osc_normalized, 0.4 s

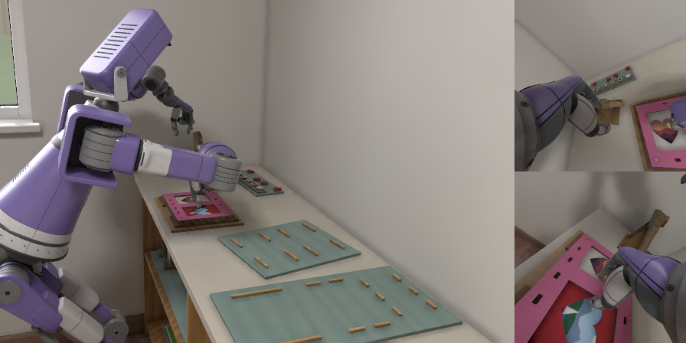R 406 191 38, 2 0 -100, 0 100 0, 28, tips 15 17 125, 15 76 126, 6 43 74, -10 40 66. L 397 362 253, 0 0 -100, -94 -34 0, 20, tips 15 -22 124, 15 -72 125, 7 -44 74, -10 -40 66. Base. Camera -13 -1449 661, 35 89 -29, 93 -35 4

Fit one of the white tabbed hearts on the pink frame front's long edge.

[0.003, -0.005, 0.100, 0.000, 0.000, -0.028, 0.43, -0.001, 0.007, 0.000, 0.000, 0.000, 0.000, 0.000, 0.000, 0.000, 0.000, 0.000, 0.000, 0.096, -0.017, -0.056, 0.000, 0.000, 0.042, 0.51, 0.001, 0.014, 0.000, 0.001, -0.010, 0.000, 0.000, 0.000, 0.000, 0.000, 0.000, 0.000, 0.000, 0.000, 0.000]
